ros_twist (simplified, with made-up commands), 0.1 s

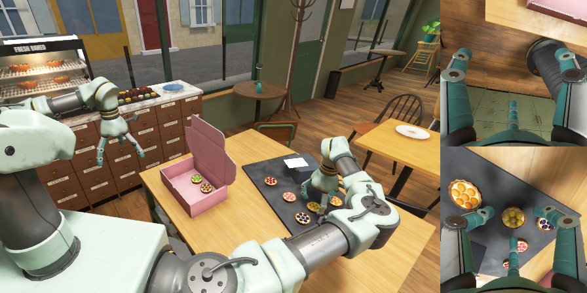R 535 -520 57, 0 1 -100, -46 89 1, 74, tips 0 -45 146, 40 23 147, -39 22 146. L 514 228 209, 0 0 -100, 0 -100 0, 142, tips 0 82 147, 71 -41 147, -71 -41 147. Base. Camera -113 -266 687, 83 15 -54, 17 -98 0

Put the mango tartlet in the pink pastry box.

right_twist: {linear: {x: 0.000, y: 0.000, z: 0.000}, angular: {x: 0.00, y: 0.00, z: 0.00}}
right_gripper: {position: 0.074}
right_thumb: {thumb_x: 0.000, thumb_y: 0.000, thumb_z: 0.000}
right_index: {index_x: 0.000, index_y: 0.000, index_z: 0.000}
right_middle: {middle_x: 0.000, middle_y: 0.000, middle_z: 0.000}
left_twist: {linear: {x: 0.000, y: 0.000, z: 0.000}, angular: {x: 0.00, y: 0.00, z: 0.00}}
left_gripper: {position: 0.142}
left_thumb: {thumb_x: 0.000, thumb_y: 0.000, thumb_z: 0.000}
left_index: {index_x: 0.000, index_y: 0.000, index_z: 0.000}
left_middle: {middle_x: 0.000, middle_y: 0.000, middle_z: 0.000}
cmd_vel: {linear: {x: 0.000, y: 0.000}, angular: {z: 0.00}}
